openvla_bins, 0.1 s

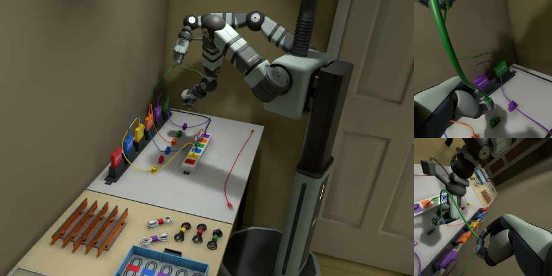R -126 -329 1938, -23 84 49, -25 43 -87, 0, tips 15 33 91, 16 44 92, 6 38 53, -9 36 47. L -80 -153 1971, -1 63 77, 93 28 -22, 0, tips 12 -31 105, 14 -46 106, 5 -37 54, -8 -35 49. Base. Camera 945, 10 -88 -46

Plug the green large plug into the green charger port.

126 138 124 126 130 123 0 128 128 128 128 128 128 128 128 128 128 128 128 130 132 118 128 125 127 0 128 128 128 128 128 128 128 128 128 128 128 128 128 128 128
